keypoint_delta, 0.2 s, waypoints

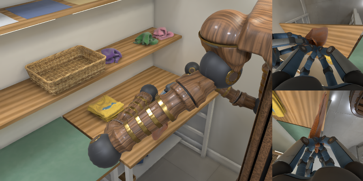R 133 929 1198, -53 83 -17, 13 -12 -98, 2, tips 0 -6 178, 10 4 178, -6 15 178, -22 -2 173. L 76 903 1130, 13 84 53, -2 53 -85, 3, tips 0 9 179, 14 -2 179, 0 -14 178, -8 -3 180. Base. Camera 1196, -2 55 83, 100 3 0

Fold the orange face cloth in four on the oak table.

R503505497500499496498500505t500530477i458495464m506458466r529502480 L502505497501497504501502497t500484491i478502486m500519489r525503484 B500500500
